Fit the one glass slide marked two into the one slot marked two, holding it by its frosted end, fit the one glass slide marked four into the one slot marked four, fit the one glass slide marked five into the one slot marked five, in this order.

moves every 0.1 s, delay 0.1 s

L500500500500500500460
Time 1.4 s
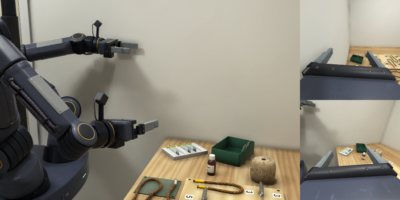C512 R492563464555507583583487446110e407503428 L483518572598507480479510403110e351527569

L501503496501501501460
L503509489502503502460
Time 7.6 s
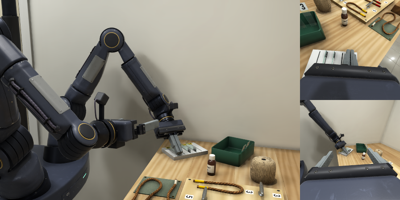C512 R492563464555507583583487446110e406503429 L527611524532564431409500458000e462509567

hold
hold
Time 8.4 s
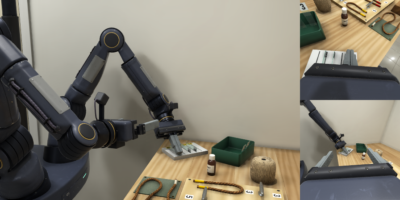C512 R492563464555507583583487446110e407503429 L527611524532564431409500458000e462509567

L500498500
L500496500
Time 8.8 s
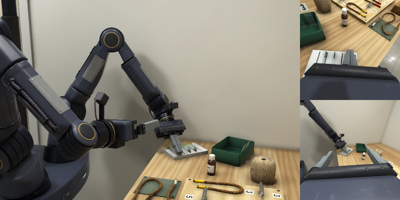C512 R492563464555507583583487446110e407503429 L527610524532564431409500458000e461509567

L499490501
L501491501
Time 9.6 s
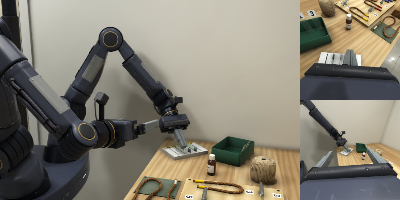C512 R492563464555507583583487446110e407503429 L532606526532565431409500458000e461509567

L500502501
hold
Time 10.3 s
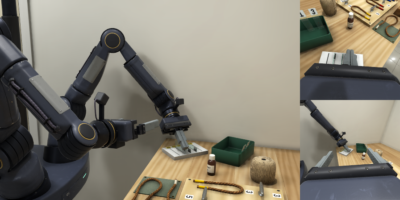C512 R492563464555507583583487446110e406503429 L533607527533565431410500457000e463510567

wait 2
L499500500
L499502500
L499503501
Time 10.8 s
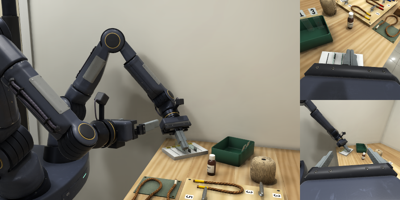C512 R492563464555507583583487446110e406503429 L533607526533565431410500457000e463510567

L499503501
L499502500
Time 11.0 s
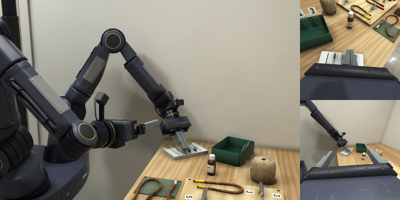C512 R492563464555507583583487446110e406503429 L533608527533565431410500457000e463510567

L499502500
hold
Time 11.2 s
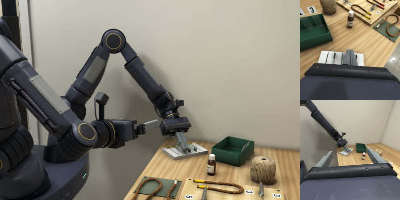C512 R492563464555507583583487446110e406503429 L533609526533565431410500457000e464510567

hold
hold
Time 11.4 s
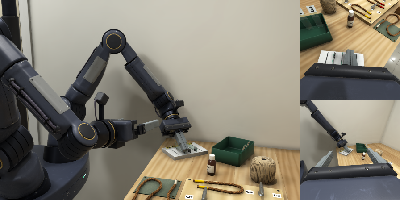C512 R492563464555507583583487446110e406503429 L533609527533565431410500457000e464510567

L499502500
L499503500
L499503501
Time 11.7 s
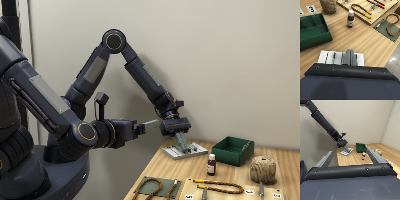C512 R492563464555507583583487446110e406503429 L533609526533565431410500457000e464511567

L499502500
L499502500
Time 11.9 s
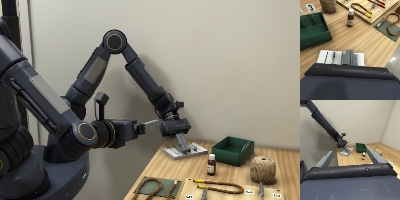C512 R492563464555507583583487446110e406503429 L533610527533565431410500457000e465511567

hold
hold
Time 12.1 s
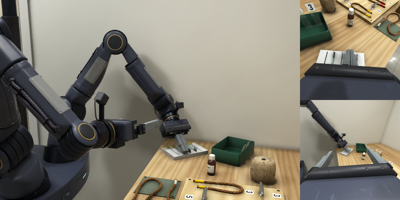C512 R492563464555507583583487446110e406503429 L533611526533564431410500457000e465511567

L499501501500500500514
hold
hold
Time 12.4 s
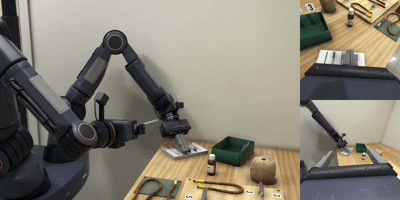C512 R492563464555507583583487446110e407503429 L533611527533564431410500457000e465511567

hold
L499500500
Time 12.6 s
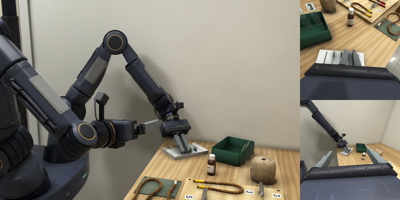C512 R492563464555507583583487446110e407503429 L533611527533564431410500457014e465511567

hold
hold
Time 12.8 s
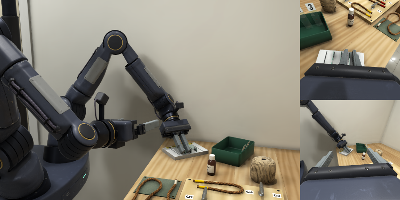C512 R492563464555507583583487446110e407503429 L533611527533564431410500457014e465511567

hold
L499495500
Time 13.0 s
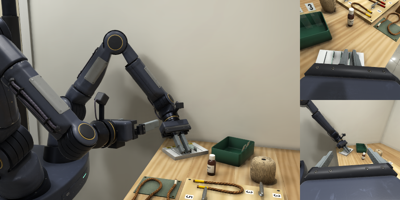C512 R492563464555507583583487446110e407503429 L533611527533564431410500457014e465511567

L500490501
L502483502
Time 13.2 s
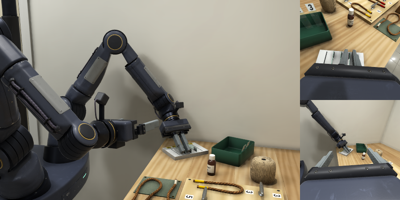C512 R492563464555507583583487446110e407503429 L533609527533565431410500457014e464510567

L505481503502500501500
L510486506505500503500
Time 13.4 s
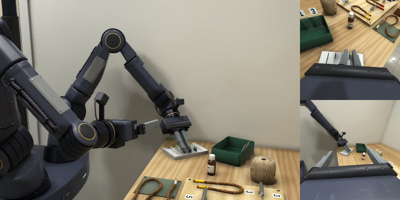C512 R492563464555507583583487446110e406503429 L533606527533565431410500457014e463510567

L513494508508500504500
R499500500 L510501506
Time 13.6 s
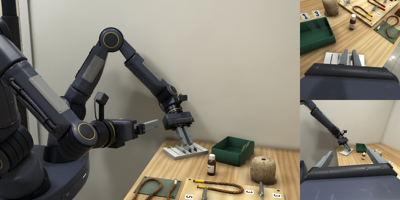C512 R492563464555507583583487446110e406503429 L537604529530570435410499457014e462509564

L505504503502500501500
L501504502501500500500
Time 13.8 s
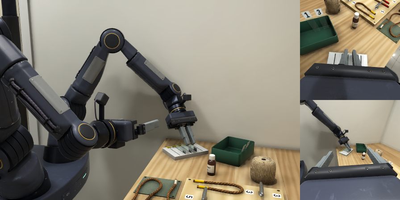C512 R492563464555507583583487446110e406503429 L538604529530571436410499457014e463509564

hold
hold
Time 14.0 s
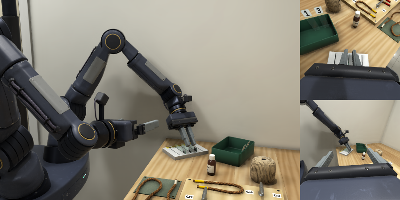C512 R492563464555507583583487446110e406503429 L538605530530572437410500457014e463510563

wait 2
L500504500
L500508500
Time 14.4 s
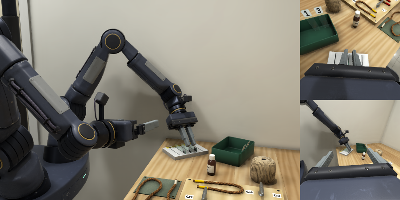C512 R492563464555507583583487446110e406503429 L538605530530572437410500457014e463510563

L500510501
L499509501
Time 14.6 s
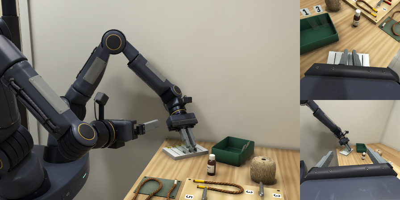C512 R492563464555507583583487446110e406503429 L539608530530572437410500457014e465511563

L499506500500499500500
L499503500e503502495
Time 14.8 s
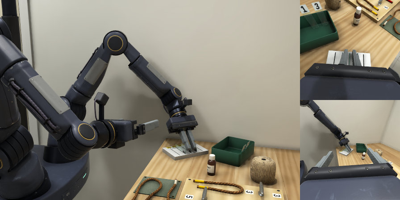C512 R492563464555507583583487446110e406503429 L539609530530572437410500457014e466512563

hold
hold
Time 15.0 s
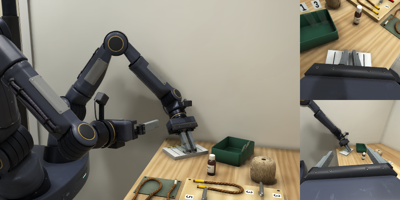C512 R492563464555507583583487446110e406503429 L539610530530572437410500456014e466512562

hold
L499500501500500500486
hold
L499499500
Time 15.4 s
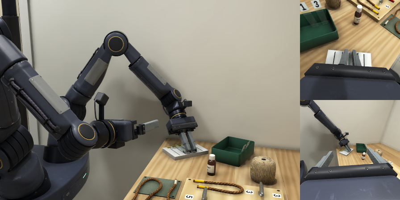C512 R492563464555507583583487446110e407503428 L539610530530572437410500456014e466512562

hold
hold
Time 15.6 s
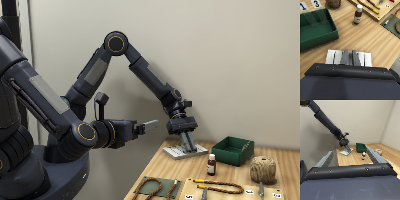C512 R492563464555507583583487446110e407503428 L539610530530572437410500456006e466512562

hold
hold
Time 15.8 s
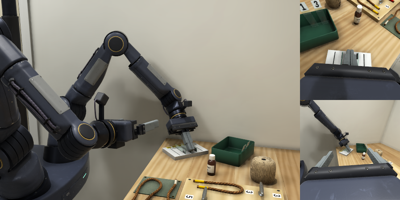C512 R492563464555507583583487446110e407503428 L539610530530572437410500456000e466512562

hold
L499498500
L499496500
L499492501
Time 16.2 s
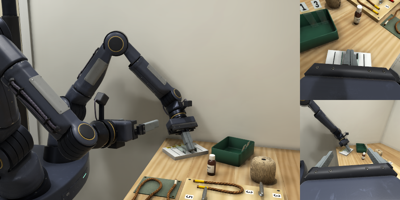C512 R492563464555507583583487446110e407503428 L539610530530572437410500456000e466512562

L499490501
L499489500
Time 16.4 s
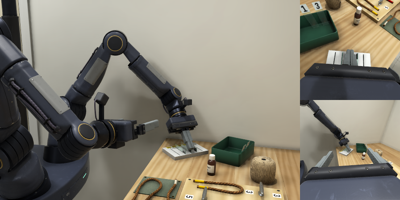C512 R492563464555507583583487446110e407503428 L539608530530572437410500456000e465511562

L498489499
L494488498
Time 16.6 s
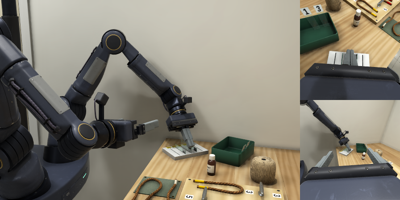C512 R492563464555507583583487446110e407503428 L539606530530572437410500456000e464510562

L489488495
L483492493
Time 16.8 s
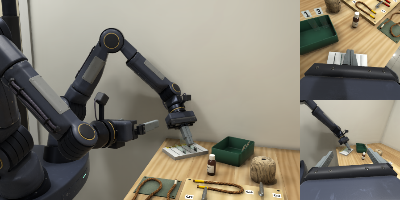C512 R492563464555507583583487446110e407503428 L536603529530572437410500456000e461508563

L478498490
L478504490500501500500
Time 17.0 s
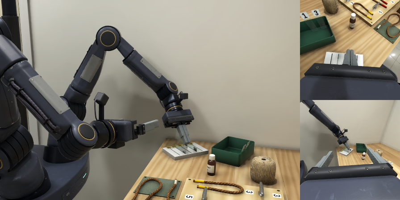C512 R492563464555507583583487446110e407503428 L532603527530572437410500456000e458506563

L483509492
L490510496
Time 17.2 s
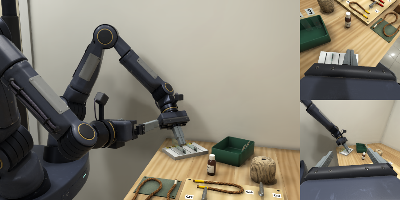C512 R492563464555507583583487446110e407503428 L529604525530572437410500457000e457506564

L496508499
hold
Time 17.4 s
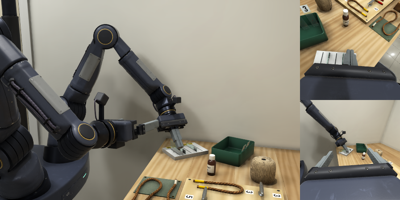C512 R492563464555507583583487446110e407503428 L528606524530572437410500457000e457506564

L499501501
hold
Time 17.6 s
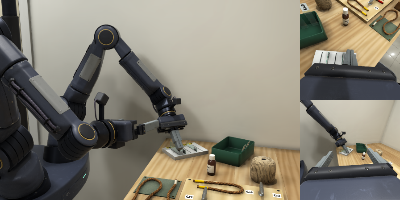C512 R492563464555507583583487446110e407503428 L528607524530572437410500457000e458506564

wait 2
L499500500
hold
L499501500
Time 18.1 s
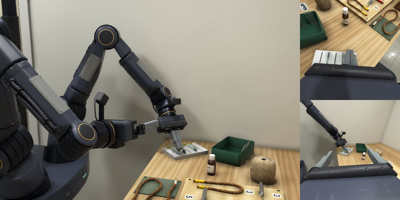C512 R492563464555507583583487446110e407503428 L528607524530572437410500457000e458506564

L499502500
L499502500
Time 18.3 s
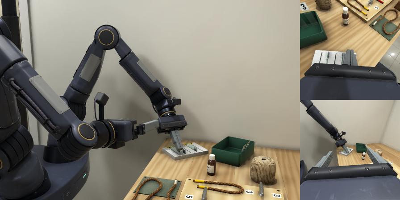C512 R492563464555507583583487446110e407503428 L528607524530572437410500457000e458507564

L499502501
L499502501
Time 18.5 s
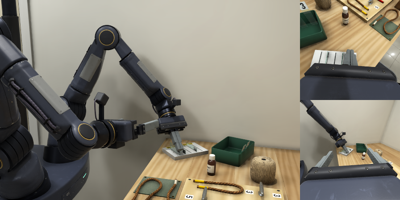C512 R492563464555507583583487446110e407503428 L528608524530572437410500457000e458507564

L499502501
L499501500
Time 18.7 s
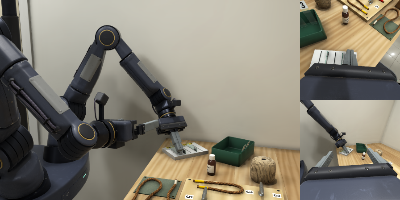C512 R492563464555507583583487446110e407503428 L527609524529572437410500457000e459507564

L499500500500499499500
L499499500
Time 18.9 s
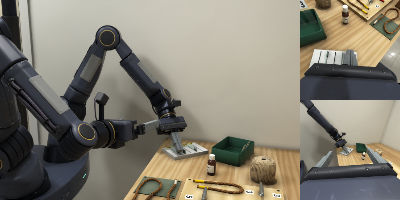C512 R492563464555507583583487446110e407503428 L527609524530572437410500457000e459507564

L499499500500500500500
hold
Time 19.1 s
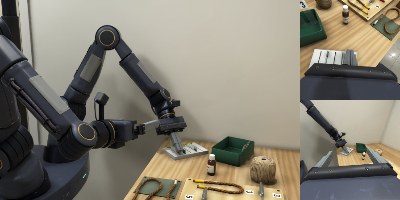C512 R492563464555507583583487446110e407503428 L527609524531572437410500456000e459507564

hold
L499501501
L499502501
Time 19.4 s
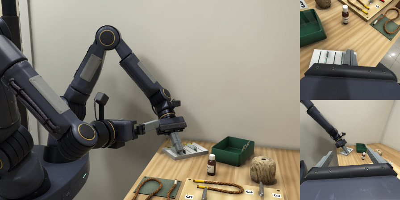C512 R492563464555507583583487446110e407503428 L527609524530572437410500457000e459507564

L499503500
L499503500
